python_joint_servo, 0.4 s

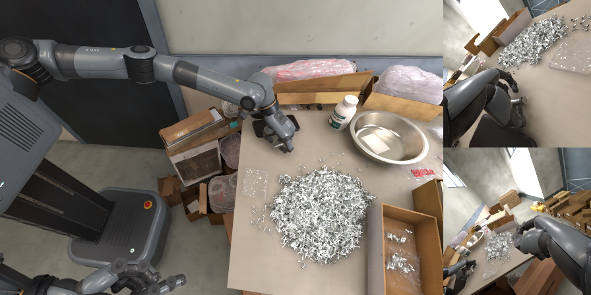R joints 18 102 -13 130 -126 30 -49, 542 -178 231, 47 76 -45, 83 -56 -8, 0, tips 35 77 95, 29 107 123, 6 40 65, -13 38 60. L joints 69 36 -62 43 89 -47 -18, 787 226 12, 0 0 -100, -85 52 0, 17, tips 18 -23 107, 26 -70 108, 6 -44 75, -13 -40 67. Torso joints 519. Camera 687 -201 605, -13 56 -82, 99 13 -7
right.servo_j([0.316, 1.776, -0.231, 2.263, -2.195, 0.526, -0.861])
right.gripper.move(0.000)
right.move_thumb(0.035, 0.077, 0.095)
right.move_index(0.029, 0.107, 0.123)
right.move_middle(0.006, 0.040, 0.065)
right.move_ring(-0.013, 0.038, 0.060)
left.servo_j([1.207, 0.637, -1.085, 0.747, 1.554, -0.829, -0.321])
left.gripper.move(0.017)
left.move_thumb(0.018, -0.023, 0.107)
left.move_index(0.026, -0.070, 0.108)
left.move_middle(0.006, -0.044, 0.075)
left.move_ring(-0.013, -0.040, 0.067)
torso.move(0.519)

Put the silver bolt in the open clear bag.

right.servo_j([0.316, 1.775, -0.232, 2.262, -2.195, 0.526, -0.862])
right.move_thumb(0.036, 0.077, 0.094)
right.move_index(0.029, 0.111, 0.121)
right.move_ring(-0.013, 0.037, 0.060)
left.servo_j([1.203, 0.629, -1.083, 0.736, 1.553, -0.823, -0.326])
left.move_thumb(0.017, -0.023, 0.107)
